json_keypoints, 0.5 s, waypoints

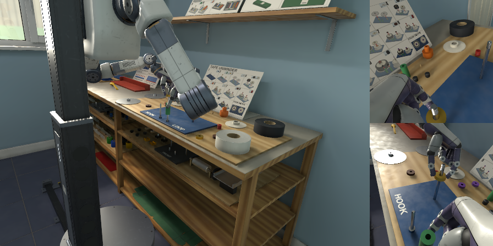R 329 -24 908, -31 31 -90, 70 71 0, 9, tips 15 29 124, 15 61 125, 7 45 62, -10 43 56, -22 42 51. L 434 118 926, -23 -39 -89, -87 50 0, 16, tips 16 -25 124, 15 -67 125, 6 -45 63, -10 -43 56, -22 -42 51. Base. Camera -333 -915 1208, 62 71 -33, 77 -64 5
{"right": {"points": [366.6, -61.2, 1016.0, 319.3, -34.5, 908.1, 339.3, -14.1, 908.1], "thumb": [15.3, 29.4, 124.2], "index": [15.4, 61.3, 125.4], "middle": [6.6, 44.7, 62.4], "ring": [-9.8, 43.2, 55.6], "little": [-21.8, 41.5, 50.9]}, "left": {"points": [461.5, 165.7, 1032.7, 418.4, 127.3, 926.0, 449.5, 109.5, 925.8], "thumb": [16.4, -24.9, 124.5], "index": [15.0, -66.8, 124.8], "middle": [6.4, -44.8, 62.6], "ring": [-10.1, -42.7, 56.0], "little": [-21.8, -41.5, 50.9]}, "base": [0.0, 0.0, 0.000]}

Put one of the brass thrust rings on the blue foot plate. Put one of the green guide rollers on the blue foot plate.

{"right": {"points": [366.2, -61.3, 986.2, 322.1, -31.4, 878.2, 336.2, -17.1, 878.2], "thumb": [15.3, 32.4, 123.2], "index": [15.9, 57.3, 124.4], "middle": [6.6, 44.7, 62.3], "ring": [-10.0, 43.5, 55.4], "little": [-21.4, 41.5, 50.9]}, "left": {"points": [461.3, 165.8, 953.7, 425.0, 123.7, 846.8, 443.2, 113.4, 846.8], "thumb": [16.9, -38.6, 121.4], "index": [16.8, -53.9, 121.9], "middle": [6.4, -45.0, 63.3], "ring": [-10.2, -42.6, 56.0], "little": [-21.1, -40.7, 51.6]}, "base": [-0.1, 0.0, 0.000]}
